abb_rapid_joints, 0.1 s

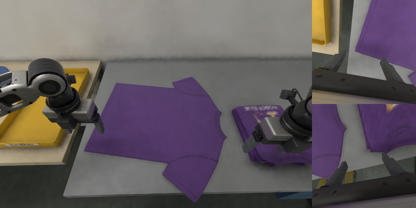R joints 11 71 -20 134 69 -96 49, 302 -302 906, 3 0 -100, -2 -100 0, 89. L joints 53 56 -63 122 69 -95 59, 366 219 900, 3 0 -100, -2 -100 0, 89. Torso joints 432. Base. Head 0 49. Camera 118 0 1302, 66 0 -75, 0 -100 0
T_ROB_R: MoveAbsJ [10.8,70.9,-20.1,133.7,69.1,-95.6,48.6], vmax, fine, tool0;
T_ROB_R: g_MoveTo 89.0;
T_ROB_L: MoveAbsJ [53.1,55.9,-63.1,122.1,69.0,-95.3,59.0], vmax, fine, tool0;
T_ROB_L: g_MoveTo 89.0;
Set_torso [431.9];
Set_base [0.0,0.0,0.0];
Set_head [0.0,48.7];

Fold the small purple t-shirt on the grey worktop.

T_ROB_R: MoveAbsJ [12.8,62.9,-27.2,139.3,58.7,-99.6,57.7], vmax, fine, tool0;
T_ROB_R: g_MoveTo 79.0;
T_ROB_L: MoveAbsJ [50.5,57.6,-64.0,124.2,64.7,-91.3,58.2], vmax, fine, tool0;
T_ROB_L: g_MoveTo 79.0;
Set_base [-0.2,0.0,0.0];
Set_head [-0.1,48.6];
